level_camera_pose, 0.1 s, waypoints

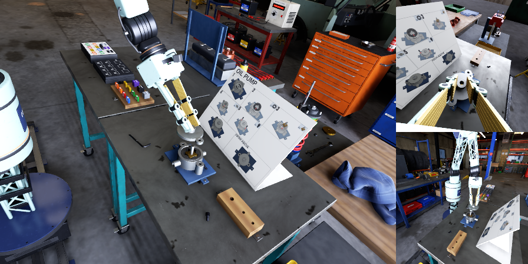R 47 473 666, 58 73 -36, -53 0 -85, 29. Base. Camera 631, 10 61 79, 99 -16 0
R512618416558573464447500415029 B500500500

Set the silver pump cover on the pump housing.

R515622408559573464448499414000
